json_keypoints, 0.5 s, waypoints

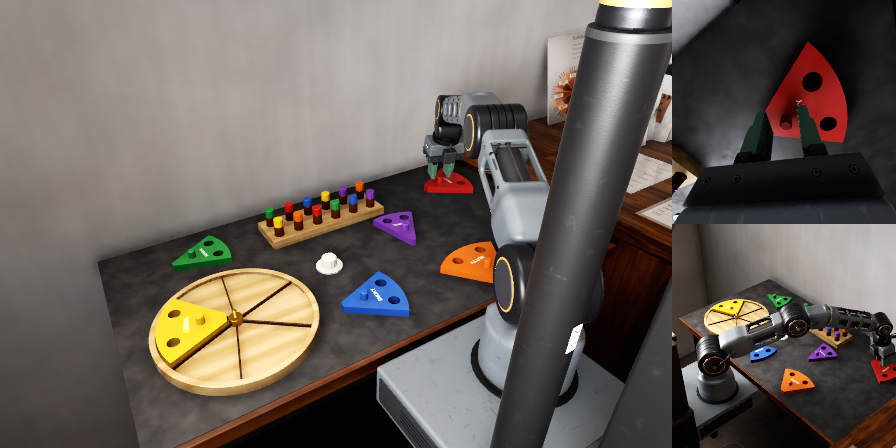R 642 -322 48, 20 -7 -98, -34 -94 0, 33. Base. Camera -251 493 621, 74 -41 -53, -50 -87 -3
{"arm": {"points": [618.6, -314.1, 165.1, 651.1, -297.1, 47.8, 633.2, -346.9, 47.6]}, "base": [0.0, 0.0, 0.000]}

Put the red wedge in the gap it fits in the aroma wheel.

{"arm": {"points": [619.8, -313.5, 150.9, 646.5, -312.8, 33.5, 639.7, -331.7, 33.6]}, "base": [0.2, 0.0, 0.000]}
